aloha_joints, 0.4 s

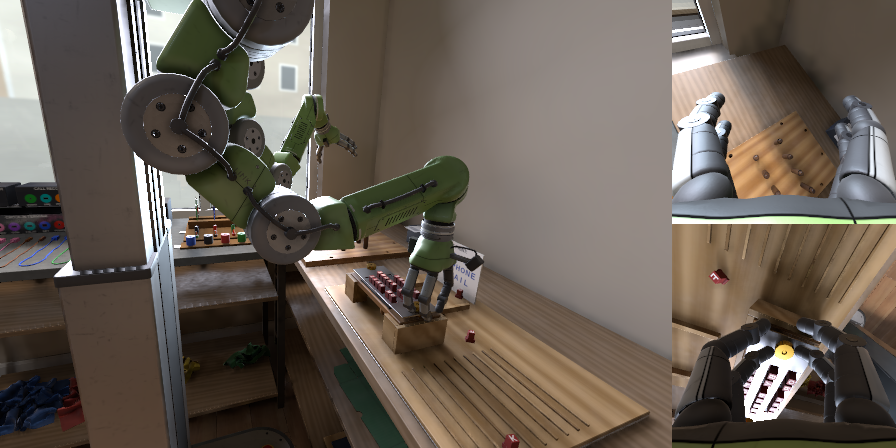R joints -5 -31 63 75 130 135 -70, 415 -168 102, 0 0 -100, -91 -40 0, 28, tips 19 -22 147, 18 22 147, -18 20 146, -18 -20 146. L joints 42 4 35 103 145 109 -106, 499 572 352, 59 52 -62, 78 -57 26, 126, tips 18 74 147, 18 -74 147, -18 -74 147, -18 74 147. Torso joints 762. Base. Camera 26 -619 425, 36 89 -27, 93 -36 5
[0.734, 0.064, 0.611, 1.794, 2.539, 1.897, -1.851, 1.00, 0.018, 0.074, 0.147, 0.018, -0.074, 0.147, -0.018, -0.074, 0.147, -0.018, 0.074, 0.147, -0.082, -0.550, 1.107, 1.303, 2.263, 2.362, -1.216, 0.22, 0.019, -0.022, 0.147, 0.018, 0.022, 0.147, -0.018, 0.020, 0.146, -0.018, -0.020, 0.146, 0.762, 0.000, 0.000, 0.000]

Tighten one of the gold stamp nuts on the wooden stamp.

[0.734, 0.063, 0.611, 1.794, 2.539, 1.898, -1.852, 1.00, 0.018, 0.074, 0.147, 0.018, -0.074, 0.147, -0.018, -0.074, 0.147, -0.018, 0.074, 0.147, -0.118, -0.570, 1.232, 1.152, 2.311, 2.280, -2.028, 0.22, 0.019, -0.022, 0.147, 0.018, 0.022, 0.147, -0.018, 0.022, 0.146, -0.018, -0.022, 0.147, 0.762, 0.000, 0.000, 0.000]
